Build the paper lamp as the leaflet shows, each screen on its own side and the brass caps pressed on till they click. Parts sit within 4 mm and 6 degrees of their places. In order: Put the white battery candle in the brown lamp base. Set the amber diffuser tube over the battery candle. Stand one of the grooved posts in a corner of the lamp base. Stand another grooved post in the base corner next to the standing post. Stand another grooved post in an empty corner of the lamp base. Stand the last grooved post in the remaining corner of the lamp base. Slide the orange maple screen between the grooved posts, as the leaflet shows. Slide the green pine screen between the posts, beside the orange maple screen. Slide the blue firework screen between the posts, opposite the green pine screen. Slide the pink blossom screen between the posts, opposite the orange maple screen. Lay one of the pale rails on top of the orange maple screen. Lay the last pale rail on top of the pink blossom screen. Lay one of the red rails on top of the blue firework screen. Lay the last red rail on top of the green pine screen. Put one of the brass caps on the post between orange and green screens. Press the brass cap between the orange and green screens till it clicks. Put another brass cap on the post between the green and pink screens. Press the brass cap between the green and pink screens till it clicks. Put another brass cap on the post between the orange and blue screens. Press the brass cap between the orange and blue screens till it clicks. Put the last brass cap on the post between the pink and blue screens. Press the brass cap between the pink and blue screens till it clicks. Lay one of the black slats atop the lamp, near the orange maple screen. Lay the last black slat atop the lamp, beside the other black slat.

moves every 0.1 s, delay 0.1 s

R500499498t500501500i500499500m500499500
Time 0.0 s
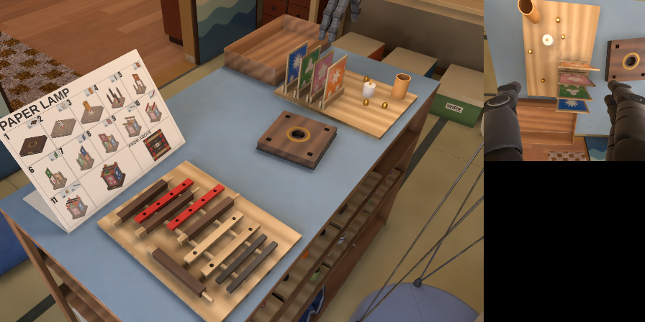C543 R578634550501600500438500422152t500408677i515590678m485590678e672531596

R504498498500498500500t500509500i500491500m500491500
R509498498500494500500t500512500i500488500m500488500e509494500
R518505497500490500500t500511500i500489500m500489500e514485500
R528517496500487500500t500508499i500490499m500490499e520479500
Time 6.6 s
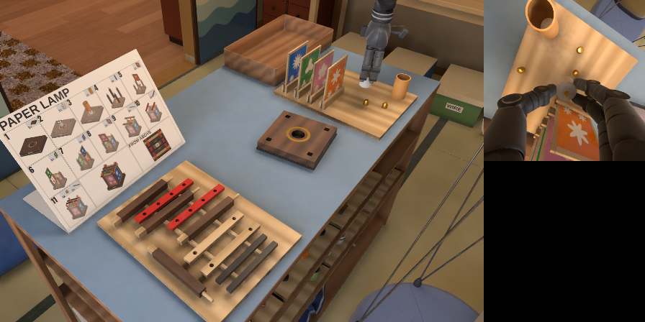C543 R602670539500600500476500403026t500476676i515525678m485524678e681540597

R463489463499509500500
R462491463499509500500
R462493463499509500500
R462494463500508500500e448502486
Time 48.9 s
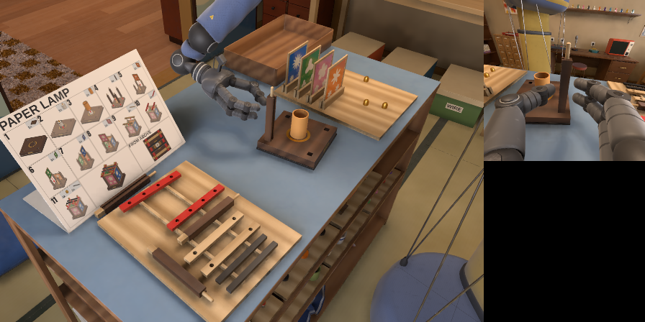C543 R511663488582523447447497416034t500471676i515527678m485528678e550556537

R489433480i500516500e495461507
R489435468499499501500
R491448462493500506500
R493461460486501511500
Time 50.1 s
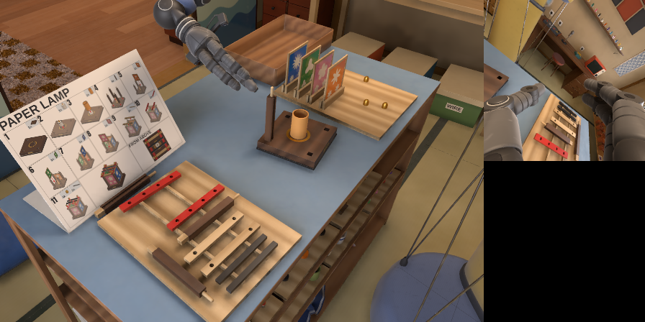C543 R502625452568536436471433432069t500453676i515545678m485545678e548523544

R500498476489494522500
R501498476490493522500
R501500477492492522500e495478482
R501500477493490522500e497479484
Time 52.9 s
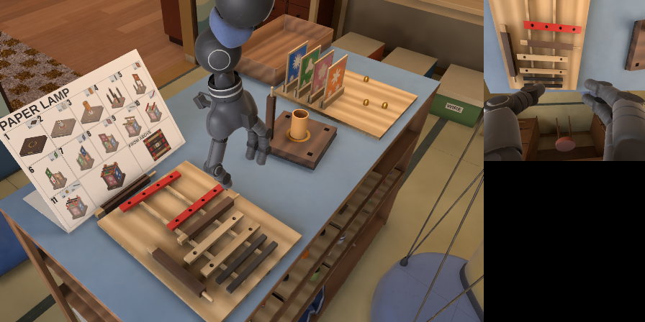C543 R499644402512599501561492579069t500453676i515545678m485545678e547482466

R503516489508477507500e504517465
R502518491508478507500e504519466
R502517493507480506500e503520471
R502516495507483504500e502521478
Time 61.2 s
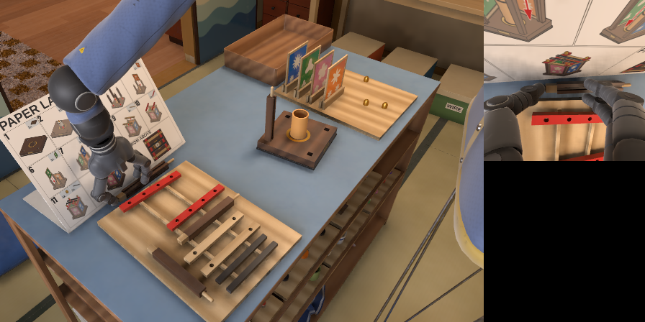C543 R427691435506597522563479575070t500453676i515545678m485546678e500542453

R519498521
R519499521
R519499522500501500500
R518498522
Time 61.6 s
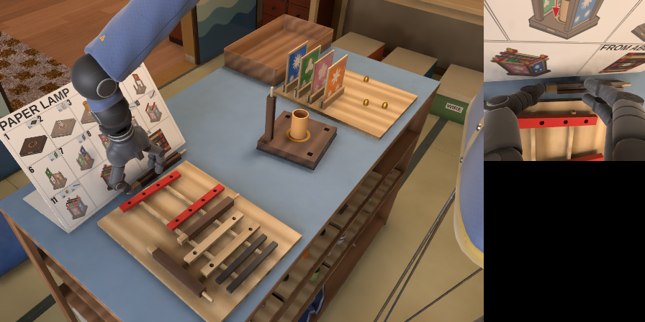C543 R436691444506597522563479575070t500453676i515545678m485546678e505539464

R518498522
R519498522e516511526
R519499521e524520532
R519499523500501500500e522518529
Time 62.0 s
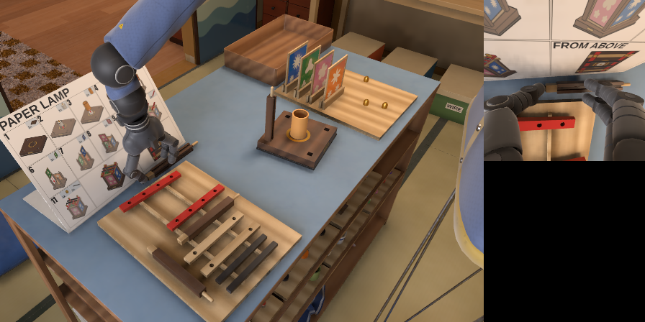C543 R443690454506597522564479574070t500453676i515545678m485546678e512539476

R519498523e516507522
R519499521e513502518
R519498521
R519498522
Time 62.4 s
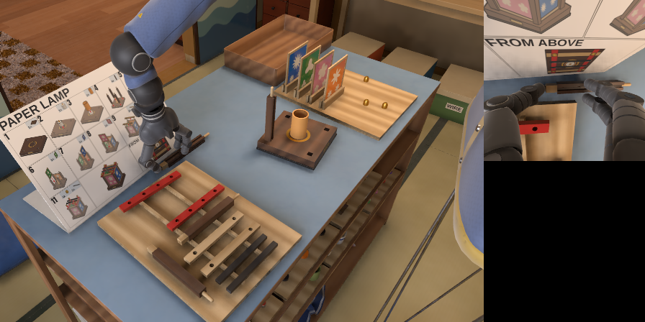C543 R451691464506597522564479574070t500453676i515545678m485546678e520541487

R519499522500501500500
R518499521
R516499519
R513498515
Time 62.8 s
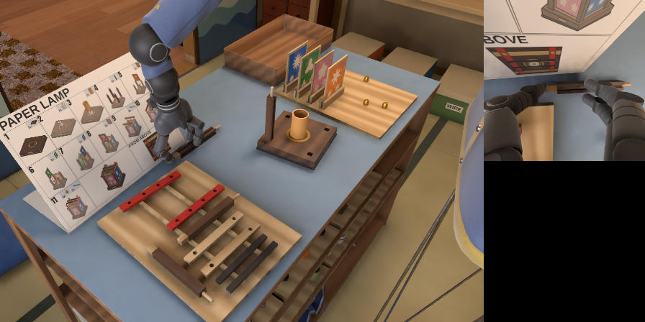C543 R459691474506597522565480573070t500453676i515545678m485546678e528540496

R507494505
R500489496
R499482493
R502476494
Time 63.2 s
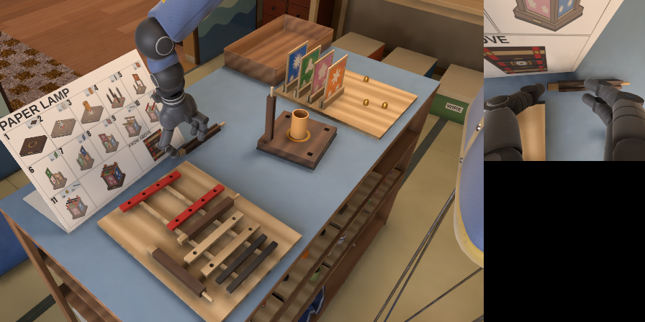C543 R461688476506597522565480573070t500453676i515545678m485546678e530538499

R504476496
R504480498
R502489498
hold
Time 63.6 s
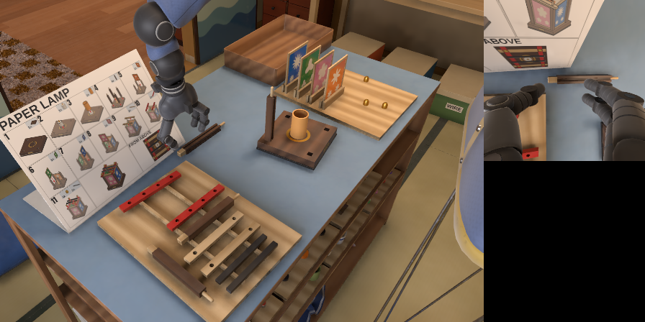C543 R462679475506597522565480573070t500453676i515545678m485546678e532533501

R500499498
hold
hold
hold
R501498499501504501500t500508500i500492500m500491500
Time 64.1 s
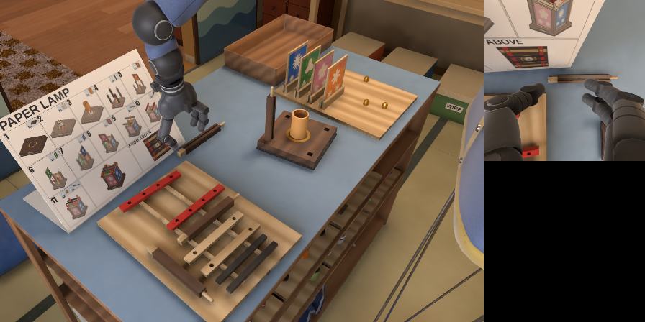C543 R462679474506597522565479573070t500453676i515545678m485546678e532532501

R501497499500509502500t500512500i500488500m500488500
R501495499500513503500t500512500i500488500m500488500
R501494500500517504500t500512500i500488500m500487500
R502494500499521505500t500512500i500488500m500488500
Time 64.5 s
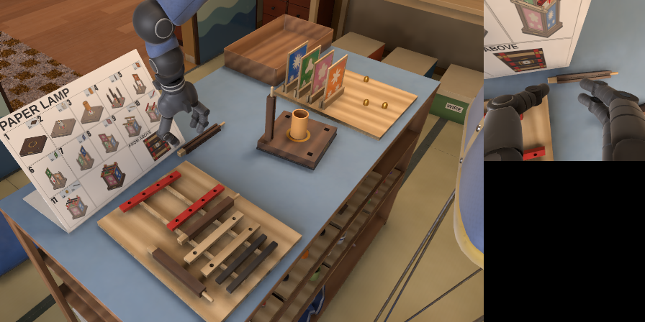C543 R462679475506598521573481565050t500463676i515536678m485536678e533533502

R502494502499524506500t500504499i500496499m500496499
R502493502499525506500t500513496i500489497m500489497
R502494502499526506500t500502499i500498499m500497499e513505510
R502494502498526506500t500511497i500490498m500490498e513506510
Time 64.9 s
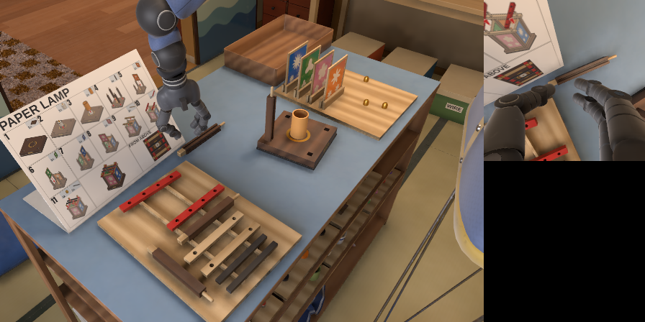C543 R463677475505598518592489537030t500473675i515526677m485525677e538535507

R502495502498526505500t500497502i500501501m500502501e512506509
R503495502498526505500t500504500i500497500m500497500e511509508
R503494502498526505500t500495503i500504502m500504502
R503494503498526505500m500503501
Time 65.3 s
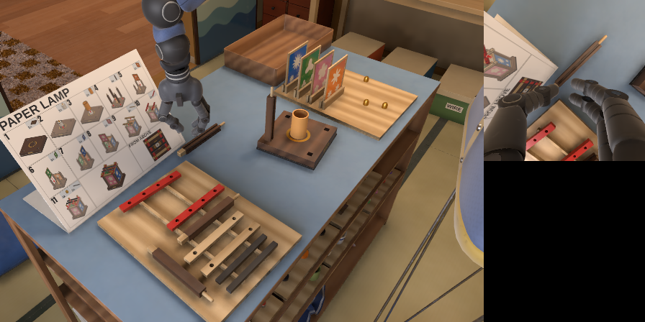C543 R464675476503599514600497499020t500478675i515521677m485521677e543537511

R503496503498526504500
R503496502498525504500
R502495503498525504500
R503495503497526504500
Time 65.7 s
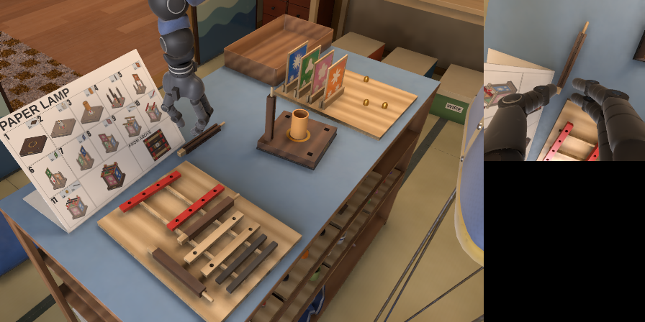C543 R465673478501599510592503462026t500475677i515523678m485523678e549540515

R503495503497526503500
R503496503497526503500
R502496502497526503500e511506506
R503497503497526503500
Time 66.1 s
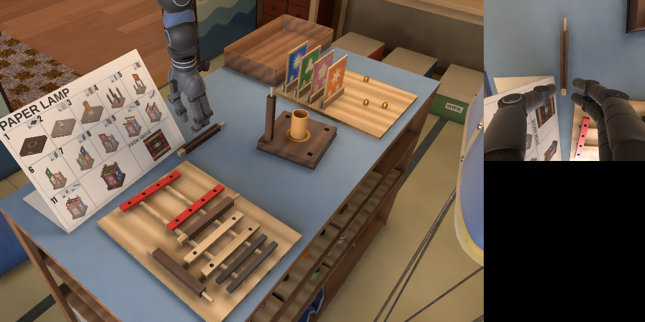C543 R465672480499600506571505430026t500475677i515524678m485524678e555543518

R503496503497526503500
R503497502497526502500
R503496503496526502500
R503497502496526502500
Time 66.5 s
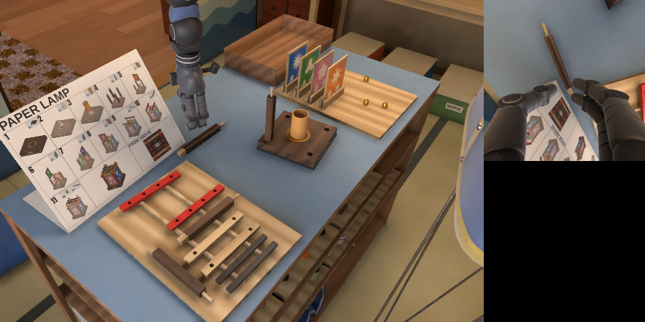C543 R466671481497600503539504408026t500475677i515524678m485524678e561546521

R503497503496526502500
R502497503496526501500e510506504
R503497503496526501500
R503498502496526501500
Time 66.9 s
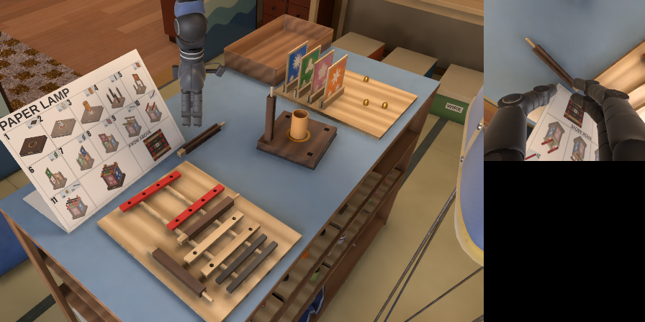C543 R467671483494600499501499400026t500475677i515524678m485524678e566549523

R504498503496526501500
R503498503496526500500
R503498503495526500500
R502499502495526500500
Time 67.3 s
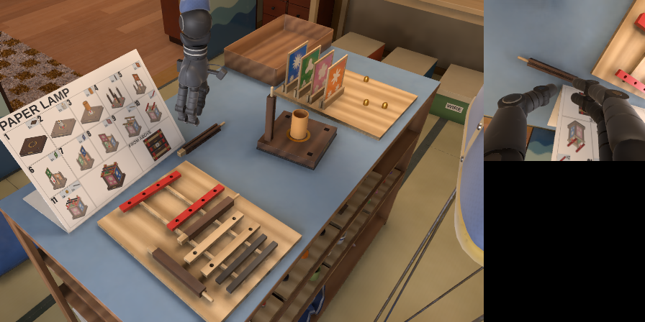C543 R468670484492600496463493407026t500475677i515524678m485524678e571552525

R503499503495525500500e510506503
R503500503495525500500
R503499503495526500500
R503500502495526499500
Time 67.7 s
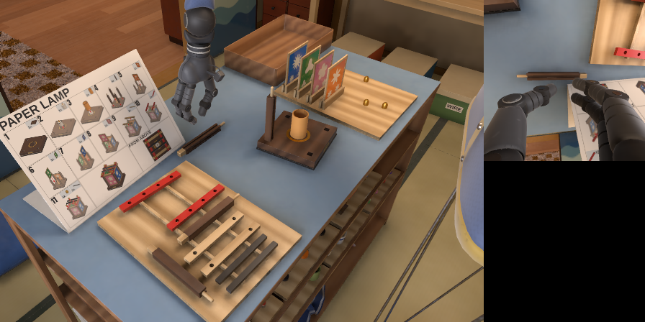C543 R469671486490599492431487429026t500475677i515524678m485524678e576555526

R503500503495526499500
R503501503495526499500
R503501503494525498500
R503502502494525498500e508507501
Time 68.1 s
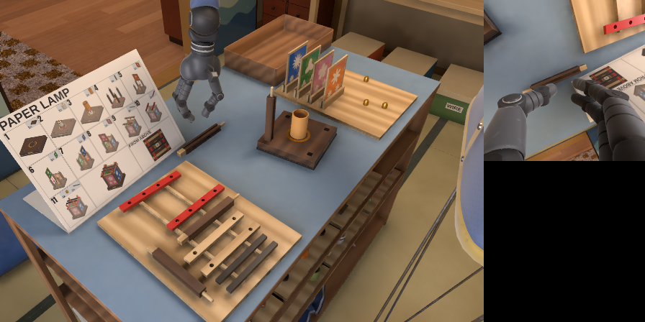C543 R470671487488599489409484461026t500475677i515524678m485524678e581559527

R503502502494525498500
R503503502494526498500
R503504502494526497500
R502505502494525497500
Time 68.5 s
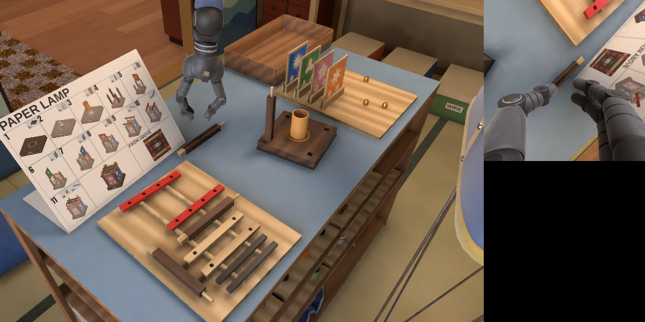C543 R471673489486598485401486504026t500475677i515524678m485524678e586563528

R502507502494525497500
R502509502494525497500
R503511501494524497500e508510499
R502510500495521498500
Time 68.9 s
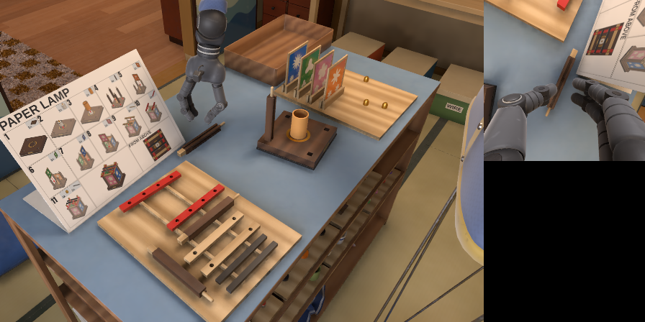C543 R472677490485597482407492537026t500475677i515524678m485524678e588567527

R502510500495518498500
R501509500496513498500
R500507500498509499500
R500503499
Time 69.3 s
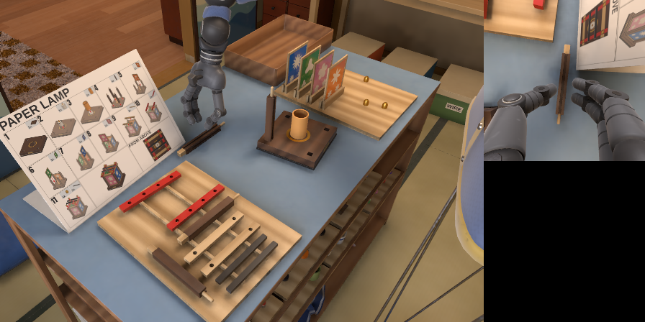C543 R472681491483596479420499560026t500475677i515524678m485524678e590571527

R501500498500501500500
hold
hold
hold
R501506497
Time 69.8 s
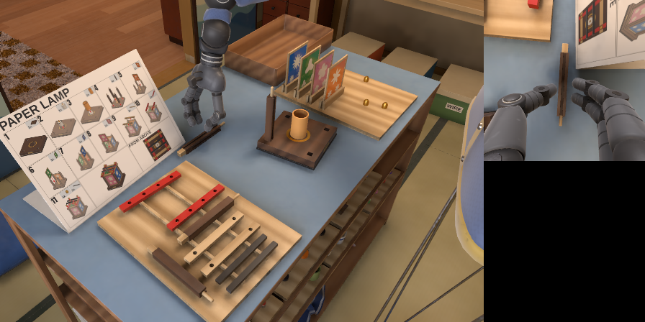C543 R472683491482596479423500563026t500475677i515524678m485524678e591572527

R502514496
R502518496
R501516497500500500500
R501514498
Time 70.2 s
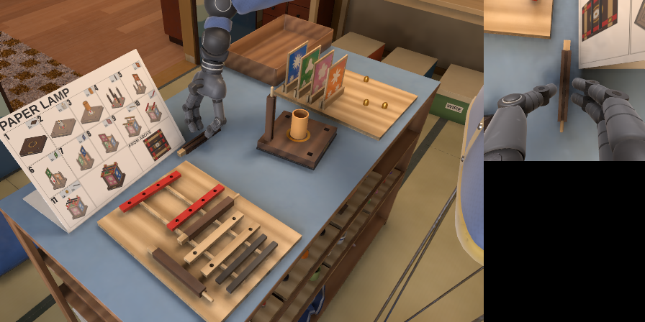C543 R473689490483596479423500563026t500475677i515524678m485524678e591575525

R501510498
R501505499
R500501499
hold
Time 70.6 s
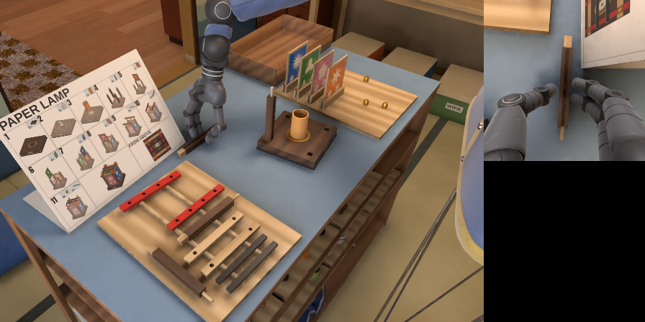C543 R473693490483596479422500563026t500475677i515524678m485523678e590577524

hold
Rt500505500i500495500m500497501
Rm500496501
Rt500506500i500494500
Rt500506500i500494500m500495500
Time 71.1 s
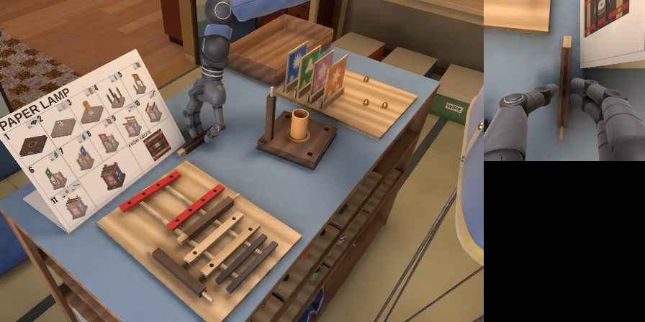C543 R473693490482596479422499563020t500478677i515521678m485522678e590577524

Rt500501500i500499500m500494500
hold
Rt500508497i500493497m500495498
Rt500521491i500484494m500487495
Rt500531485i500476490m500479491
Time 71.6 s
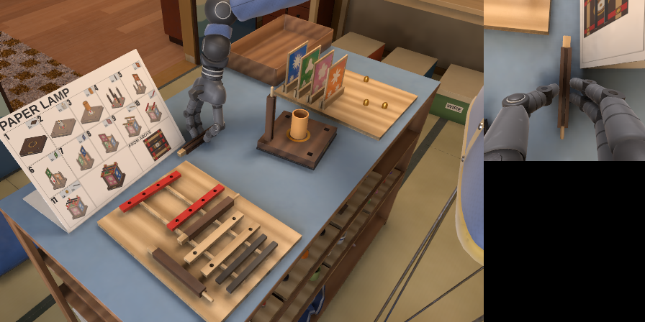C543 R473693490482596479422499563016t500481677i515519678m485519678e590577524

Rt500532483i500474488m500476489
R502499498t500530484
R502494498
R501486499
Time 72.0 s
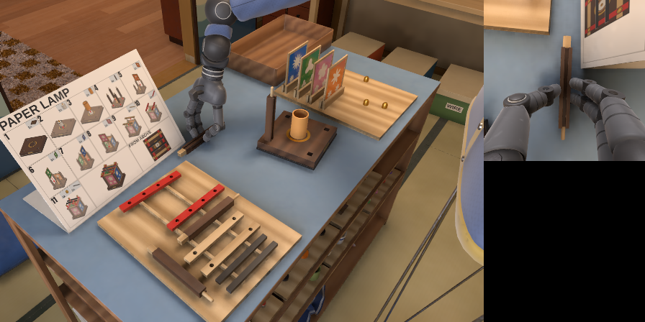C543 R473693489482596479423500563013t500483676i515518678m485519678e590577524

R500479499t500525488i500477491m500480492
R501477499t500519491i500487496m500481493e498489504
R500479499m500480492e498489504
R500483498
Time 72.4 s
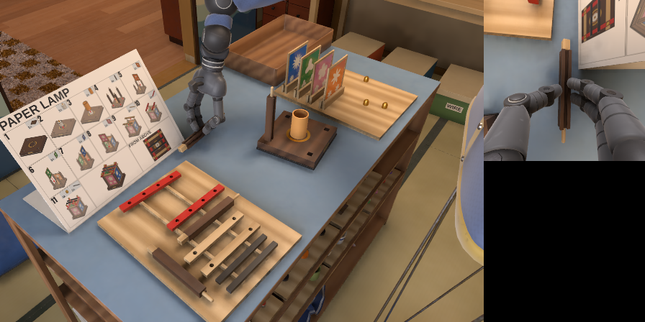C543 R473685490482596479423500563010t500485675i515514677m485520679e591574526

R500490498
hold
hold
hold
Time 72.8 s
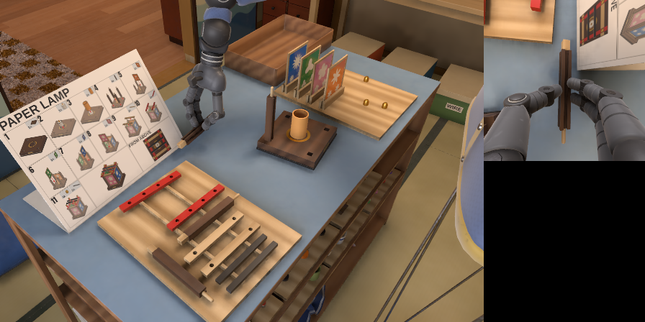C543 R473682490483596479423500563010t500484675i515514677m485520679e591572527

R501488499
R501476499
R500462499t500520491i500486494m500478491
R501454498t500519492i500487495m500479491
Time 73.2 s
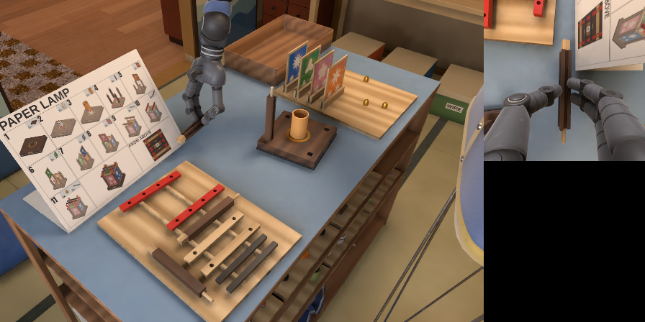C543 R473676490482596479423500563010t500484675i515514678m485520679e592570528

R500447498t500520491i500486494m500478490e499477507
R500445498t500523489i500484493m500475489e498475507
R500447498t500526487i500481492m500473488
R501453499t500527486i500480491m500472487
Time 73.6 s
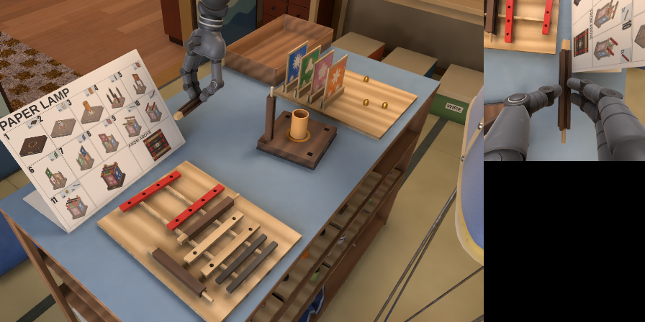C543 R473654490482596479423499563010t500485675i515514678m485520678e593561531

R501466499e496484503
R500479498e497484503
R500491498t500525488i500482492m500473488
Rt500520491i500486494m500478490
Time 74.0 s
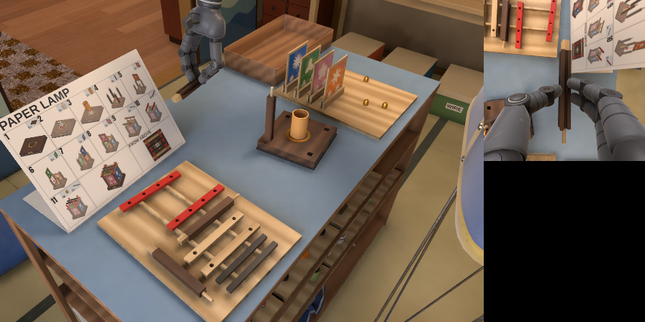C543 R473642490482596479423499563010t500485675i515514678m485520678e592553533

Rt500518492i500487495m500479491
hold
hold
B500503497
B500510486
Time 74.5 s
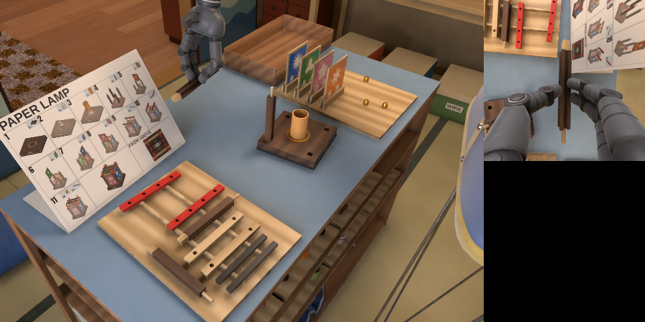C543 R473642490483596479423500563010t500484676i515514678m485520678e592552533

B501521471
B502531457
B503540445
B503547436
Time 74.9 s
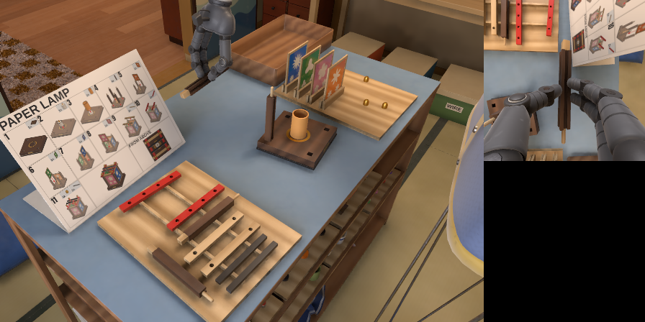C543 R483642495481596481429500571010t500484676i515514678m485520678e609552524

B504552429
B504553426
Rm500478490 B504553427
B504549432
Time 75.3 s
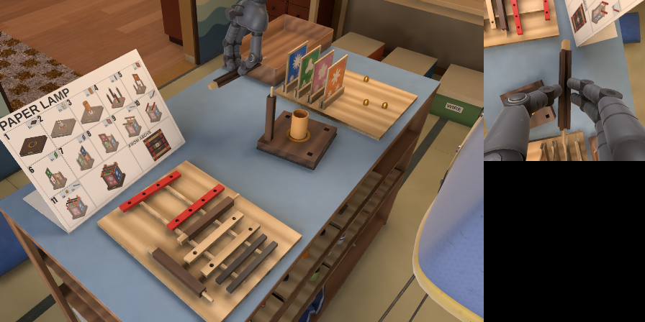C543 R503642500478596485443500582010t500484676i515514678m485520678e629552509

B503544439
B502536450
B501526464
B501515479
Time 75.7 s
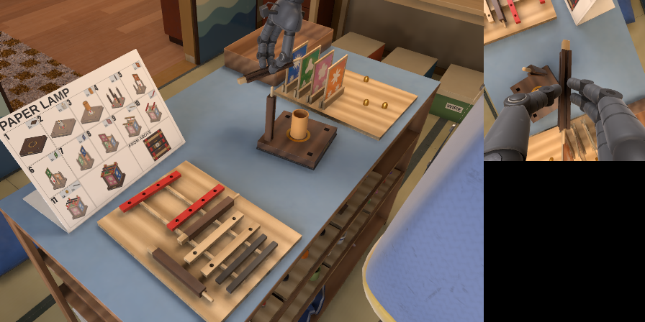C543 R523642503475596489459500591010t500484676i515514678m485520678e650553489

hold
hold
hold
hold
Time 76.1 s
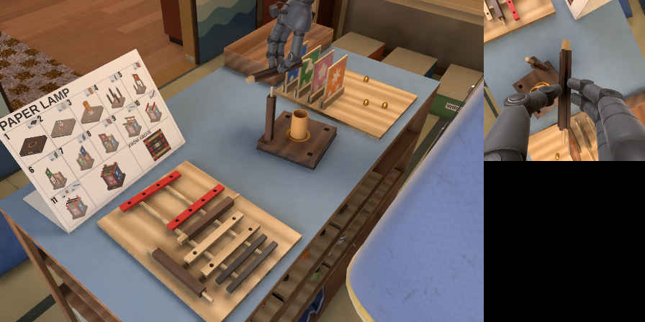C543 R528642503475596490462500593010t500484676i515514678m485520678e654553484

hold
hold
hold
hold
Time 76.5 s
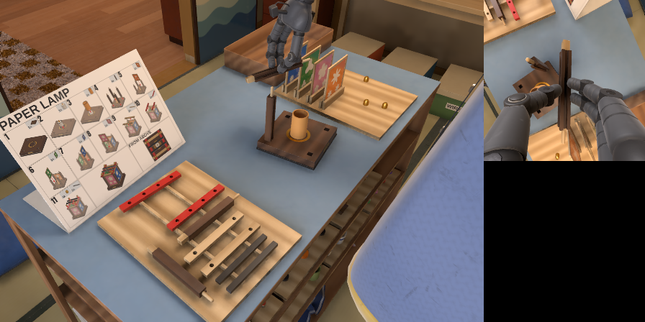C543 R528642503475596490462500593010t500484676i515514678m485520678e653552484

R501493498501497502500e504496500
R501486497503493503500e510488500
R502482495505489505500e517483499
R504484492506487507500e521487497
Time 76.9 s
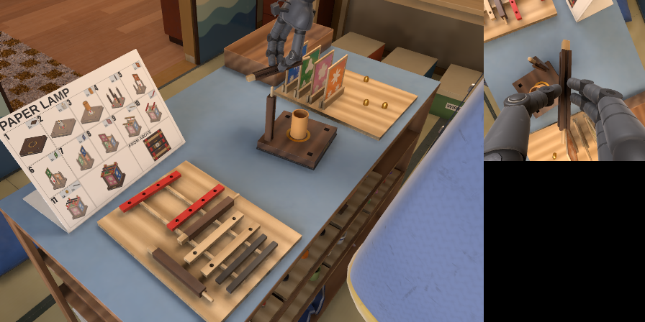C543 R528639503473596490458497591010t500484676i515514678m485520678e655550484

R505486491507485508500t500519492i500486494m500476489
R506489491508485508500t500522490i500484493m500474488
R505491490508485507500t500525488i500482492m500472486
R506494489508485507500t500527487i500481491m500471486
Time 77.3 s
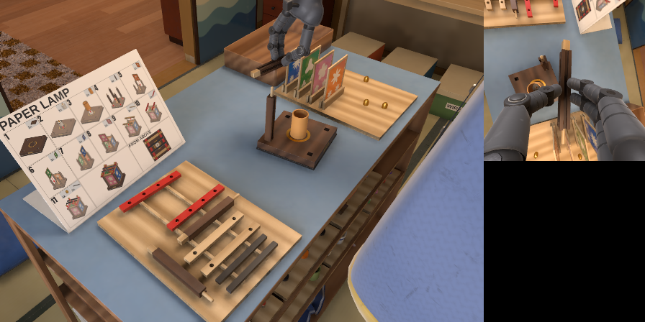C543 R530634500465593494441483579010t500484676i515514678m485520678e665546483

R506495489509484508500e527507489
R506495489509484508500t500526487
R507497489509485507500
R507498489510486507500
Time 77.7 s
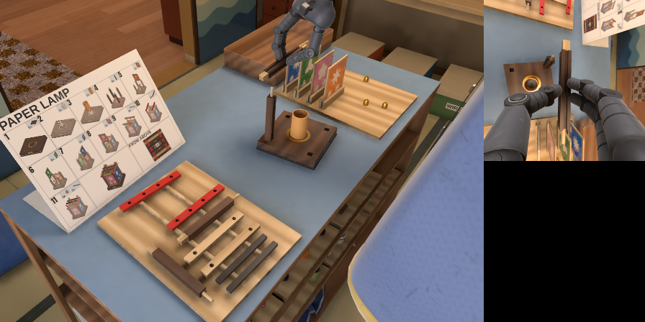C543 R532632496456590496427467560010t500484676i515514678m485520678e675547479

R507499488510486507500
R507499488511486507500
R507500488511486507500
R507501487511486507500
